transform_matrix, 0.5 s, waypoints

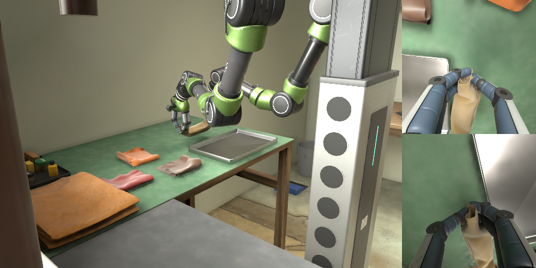R 632 -231 86, 0 0 -100, -98 19 0, 0, tips 0 -7 146, 12 11 147, -12 11 148. L 631 -26 87, 0 0 -100, 100 5 0, 0, tips 0 8 146, 12 -4 146, -12 -7 148. Base. Camera -462 975 534, 66 -68 -30, -72 -69 -1
right matrix: -0.189 -0.982 -0.004 0.632 -0.982 0.189 0.002 -0.231 -0.001 0.004 -1.000 0.086; gripper: 0.000; thumb: 0.000 -0.007 0.146; index: 0.012 0.011 0.147; middle: -0.012 0.011 0.148
left matrix: -0.051 0.999 0.004 0.631 0.999 0.051 -0.004 -0.026 -0.004 0.003 -1.000 0.087; gripper: 0.000; thumb: 0.000 0.008 0.146; index: 0.012 -0.004 0.146; middle: -0.012 -0.007 0.148
base: 0.000 0.000 0.000

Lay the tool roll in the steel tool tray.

right matrix: -0.286 -0.958 -0.003 0.556 -0.958 0.286 0.005 -0.286 -0.004 0.004 -1.000 0.075; thumb: 0.000 0.012 0.136; index: 0.012 -0.004 0.140; middle: -0.012 -0.006 0.141
left matrix: 0.000 1.000 0.000 0.551 1.000 0.000 -0.005 -0.081 -0.005 0.000 -1.000 0.075; thumb: 0.000 -0.011 0.136; index: 0.012 0.009 0.140; middle: -0.012 0.011 0.140
